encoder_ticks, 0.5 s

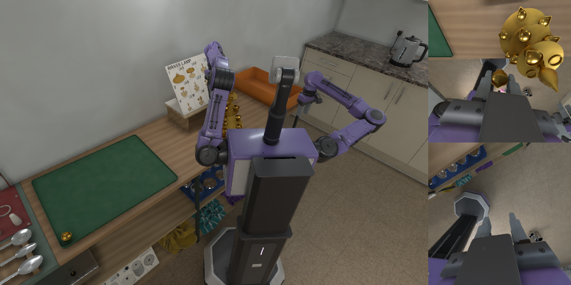R joints 118 68 78 109 -31 -125 60, 456 -308 1029, 0 0 -100, 42 -91 0, 42. L joints 159 -12 -5 78 54 -113 60, 496 182 1139, -19 -8 -98, 43 -90 -1, 36. Torso joints 696. Base. Camera -675 296 1832, 74 -8 -67, -7 -100 4
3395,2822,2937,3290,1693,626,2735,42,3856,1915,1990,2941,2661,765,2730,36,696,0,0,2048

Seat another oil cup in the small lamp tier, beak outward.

3394,2823,2937,3292,1692,627,2734,42,3773,1915,2142,2802,2633,741,2879,0,697,0,0,2048
